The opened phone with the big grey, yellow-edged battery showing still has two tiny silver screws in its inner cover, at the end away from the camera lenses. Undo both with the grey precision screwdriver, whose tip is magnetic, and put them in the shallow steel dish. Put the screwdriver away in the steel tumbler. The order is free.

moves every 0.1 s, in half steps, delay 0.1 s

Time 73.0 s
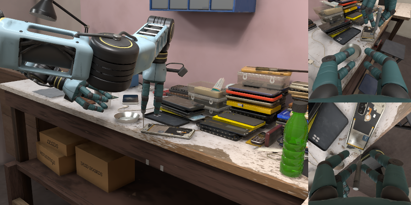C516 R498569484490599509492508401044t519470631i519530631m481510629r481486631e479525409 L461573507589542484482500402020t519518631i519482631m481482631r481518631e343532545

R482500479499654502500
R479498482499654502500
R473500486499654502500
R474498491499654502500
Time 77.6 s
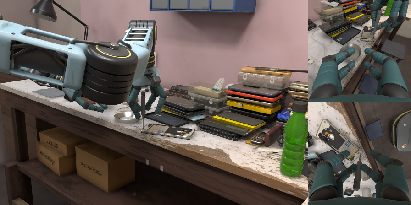C516 R495570481502599515412509454044t519470631i519530631m481510629r481486631e479528398 L461573507589542484483500402020t519518631i519482631m481482631r481518631e343532545

R511504510500406500500
R509504510501406498500
R509502512501406498500
R508502513501406498500
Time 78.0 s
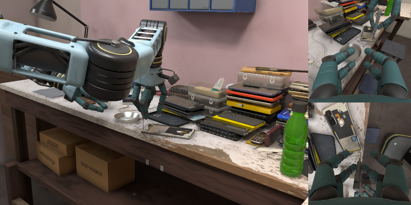C516 R497570482494599514445509417044t519470631i519530631m481510629r481486631e479527401 L461573507589542484483500402020t519518631i519482631m481482631r481518631e343532545

R505504515500404500500
R503504516500404500500
R501504515501406498500
R496502516501406498500
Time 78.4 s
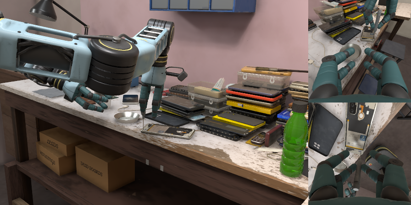C516 R498570484489599511486509401044t519470631i519530631m481510629r481486631e479526407 L461573507589542484483500402020t519518631i519482631m481482631r481518631e343532545

R496502516501408498500
R495504515501408498500
R493504514500410500500
R491504512500412500500
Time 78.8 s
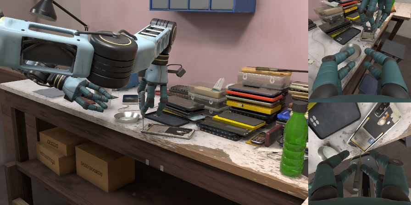C516 R497570487485599503540509409044t519470631i519530631m481510629r481486631e478524414 L461573507589542484483500402020t519518631i519482631m481482631r481518631e343532545

R490504509500412500500
R488502510501414498500
R487502508501416498500
R487502508501418498500
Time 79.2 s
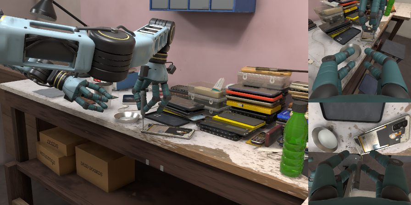C516 R496570488484599497573510433044t519470631i519530631m481510629r481486631e477522419 L461573507589542484483500402020t519518631i519482631m481482631r481518631e343532545

R487504506501418498500
R485504505500418500500
R484504503500418500500
R483504500500418500500
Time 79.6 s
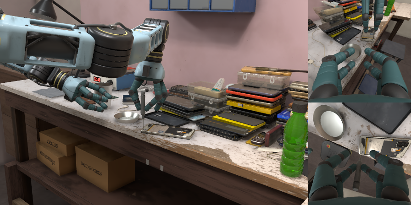C516 R494570490488599490597509476044t519470631i519530631m481510629r481486631e476521423 L461573507589542484483500402020t519518631i519482631m481482631r481518631e343532545

R484502498500418500500
R484502496500416500500
R484504496500416500500
R485504495502414501500
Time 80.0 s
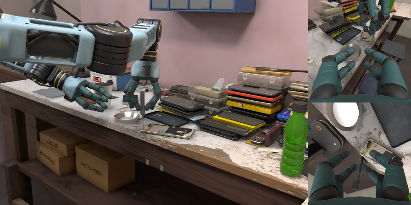C516 R492570490494599486598509519044t519470631i519530631m481510629r481486631e476520424 L461573507589542484483500402020t519518631i519482631m481482631r481518631e343532545

R486504493502412501500
R484502490501412503500
R485504488499410502500
R488504487499408502500
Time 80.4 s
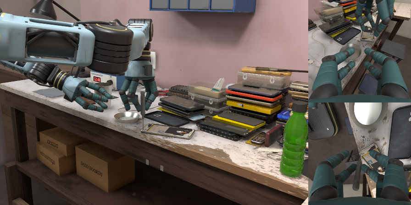C516 R490570489501599485579509561044t519470631i519530631m481510629r481486631e476520422 L461573507589542484482500402020t519518631i519482631m481482631r481518631e343532545

R488504485500410500500
R490502486500416500500
R493504489500438500500
hold
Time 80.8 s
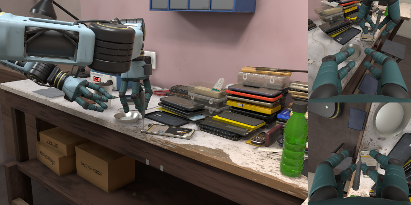C516 R488570488508599487542509590044t519470631i519530631m481510629r481486631e478519418 L461573507589542484482500402020t519518631i519482631m481482631r481518631e343532545

hold
hold
hold
hold
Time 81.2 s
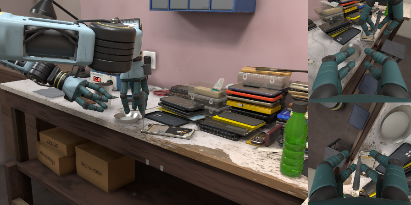C516 R488570487510599488527509596044t519470631i519530631m481510629r481486631e478519417 L461573507589542484483500402020t519518631i519482631m481482631r481518631e343532545

R499494497
R501488498499504502500
R501486503499524502500
R504486506500550500500
R507490511500586500500
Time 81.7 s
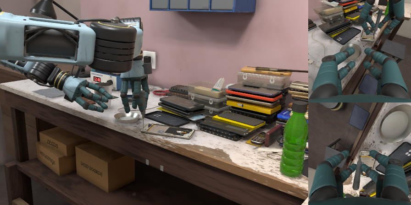C516 R488569487509599487530509595044t519470631i519530631m481510629r481486631e478518417 L461573507589543484483500402020t519518631i519482631m481482631r481518631e343532545

R512496513500618500500
R518498515500640500500
R521500512501650498500
R523500506501652498500
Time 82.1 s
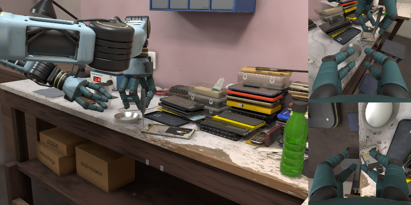C516 R490568489501599484574510566044t519470631i519530631m481510629r481486631e477519422 L461573507589542484483500402020t519518631i519482631m481482631r481518631e343532545

R525500501501652498500
R525500494501654498500
R525500490500654500500e505518481
R521500484500654500500
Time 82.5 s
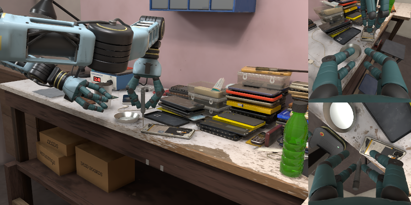C516 R493569490491599488600509501044t519470631i519530631m481510629r481486631e476520423 L461573507589542484483500402020t519518631i519482631m481482631r481518631e343532545

R518500479500654500500
R513498475500654500500
R509498474500654500500
R504498472500654500500
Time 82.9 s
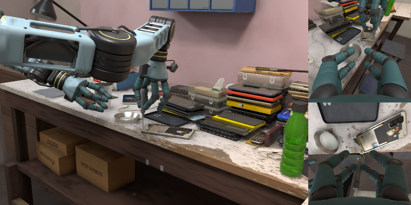C516 R497569488485599500560509421044t519470631i519530631m481510629r481486631e478523416 L461573507589542484482500402020t519518631i519482631m481482631r481518631e343532545

R499498472498654499500
R492500474499654502500
R488500474499654502500
R482500479499654502500
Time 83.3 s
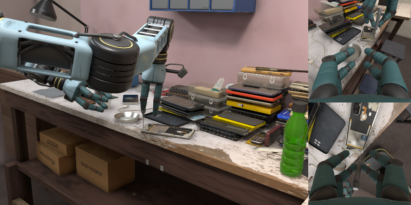C516 R498569484490599511482509402044t519470631i519530631m481510629r481486631e480525405 L461573507589542484482500402020t519518631i519482631m481482631r481518631e343532545

R477500481500654500500
R473498486500654500500
R472498490500654500500
R472498496499656502500
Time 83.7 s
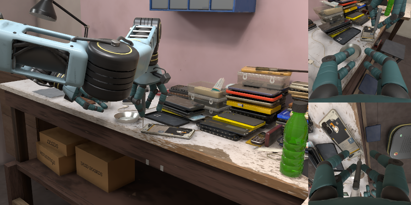C516 R495569481500599515422509438044t519470631i519530631m481510629r481486631e480527398 L461573507589542484482500402020t519518631i519482631m481482631r481518631e343532545

R471500502499656502500
R471500509500656500500
R474500512500654500500
R477500517500654500500
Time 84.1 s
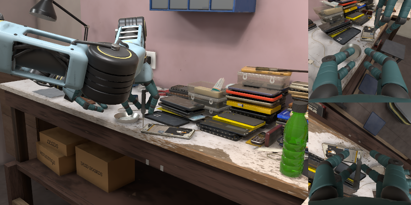C516 R492569480511599510402509516044t519470631i519530631m481510629r481486631e479529401 L461573507589542484483500402020t519518631i519482631m481482631r481518631e343532545

R482500519500650500500
R486498521501632498500
R492498516501606498500
R494500511501568498500
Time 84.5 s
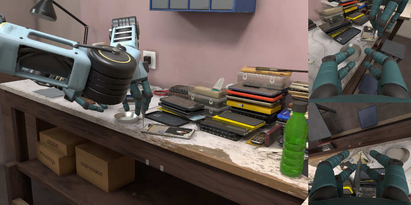C516 R488569483514599498452509587044t519470631i519530631m481510629r481486631e477531410 L461573507589542484483500402020t519518631i519482631m481482631r481518631e343532545

hold
hold
hold
hold
